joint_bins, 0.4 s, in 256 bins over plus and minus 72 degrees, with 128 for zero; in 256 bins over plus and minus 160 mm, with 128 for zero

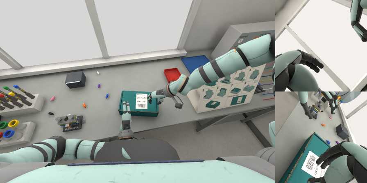R joints 95 52 -128 117 18 -8 71, 357 -106 167, 1 0 -100, 26 96 0, 30, tips 13 18 105, 18 61 105, 3 61 105. L joints 21 23 -90 114 -32 -128 131, 307 48 195, 86 12 -50, -50 -1 -87, 60, tips 13 -3 104, 18 -75 105, 4 -75 105. Torso joints 415. Base. Head -1 55. Camera 67 -3 696, 57 -1 -82, -3 -100 0

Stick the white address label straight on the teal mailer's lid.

138 143 118 142 126 131 123 94 128 128 128 128 128 128 128 128 128 128 128 128 128 128 128 128 190 128 128 128 128 128 128 128 128 128 128 128 128 128 128 128
